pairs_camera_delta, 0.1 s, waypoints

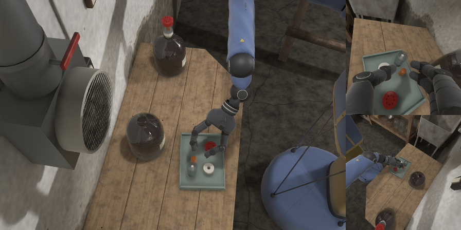R 112 129 1239, -49 80 35, -85 -53 3, 32, tips 0 -28 177, 15 26 178, -15 26 178. Base. Camera 2057, -4 -51 -86

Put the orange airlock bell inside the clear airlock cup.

position x=-7 y=+9 z=+9 grip=+1 thumb thumb_x=+0 thumb_y=+0 thumb_z=+0 index index_x=+0 index_y=+0 index_z=+0 middle middle_x=+0 middle_y=+0 middle_z=+0 | base forward=+0 left=-1 turn_left=+0.0
